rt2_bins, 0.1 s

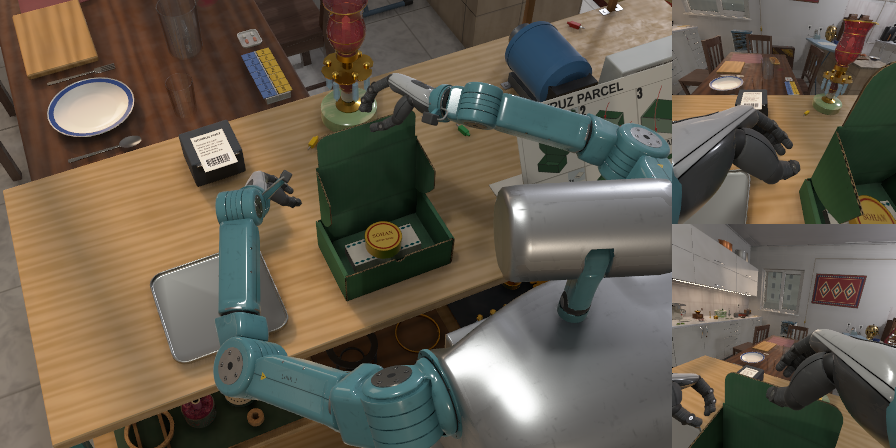R 637 17 334, 27 64 -72, 94 -1 34, 27, tips 15 26 124, 21 67 125, 4 68 126. L 645 188 178, 3 -68 -73, -97 -19 13, 20, tips 15 -30 124, 21 -64 125, 4 -65 125. Base. Camera -350 465 1367, 59 -22 -78, -39 -92 -4

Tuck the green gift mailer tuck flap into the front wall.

0 129 128 122 128 128 128 222 128 128 128 128 128 128 128 128 128 128 128 128 128 128 128 202 128 128 128 128 128 128 128 128 128 128 128 128
